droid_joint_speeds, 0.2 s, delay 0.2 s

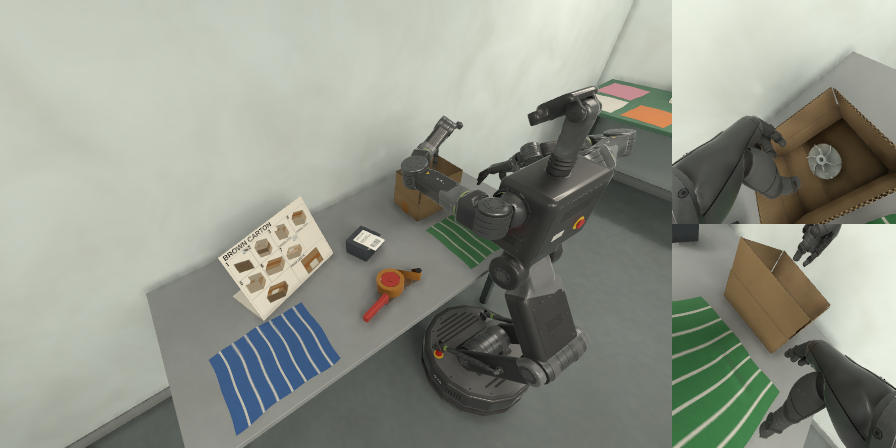R joints 43 82 -60 141 46 -57 48, 331 -251 955, 0 0 -100, 94 34 0, 96, tips 15 -12 123, 21 106 124, 5 107 125, -12 107 122, -28 105 102. L joints 87 3 -80 70 57 -86 66, 554 -65 1043, -14 0 -99, -99 -1 14, 32, tips 15 -15 125, 16 -81 127, 6 -43 82, -10 -39 70, -21 -38 60. Torso joints 348. Base. Camera -389 914 1876, 67 -33 -67, -50 -86 -8

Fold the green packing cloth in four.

[0.00, 0.00, 0.00, 0.00, 0.00, 0.00, 0.00, 0.00, 0.000, 0.000, 0.000, 0.000, 0.000, 0.000, 0.000, 0.000, 0.000, 0.000, 0.000, 0.000, 0.000, 0.000, 0.000, 0.00, 0.00, 0.00, 0.00, 0.00, 0.00, 0.00, 0.00, 0.000, 0.013, -0.004, 0.008, -0.018, -0.005, -0.001, -0.062, 0.002, 0.004, -0.112, 0.012, -0.020, -0.174, 0.011, 0.000, 0.000, 0.000, 0.00]
